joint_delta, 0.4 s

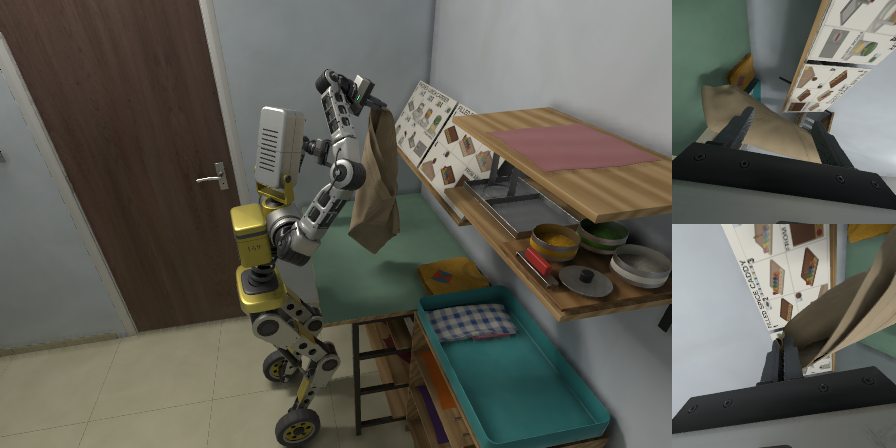R joints 142 10 -61 64 71 -106 -34, 420 -46 1477, 88 9 -46, -47 12 -87, 4. L joints 19 50 38 122 106 -84 -94, 380 302 1169, 65 -73 -21, 27 -4 96, 80. Torso joints 365. Base. Camera -101 -1217 1826, 24 81 -53, 95 -31 -5

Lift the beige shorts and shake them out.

R518487491461516488659501 L498498501501500499499500 T501 B500500500
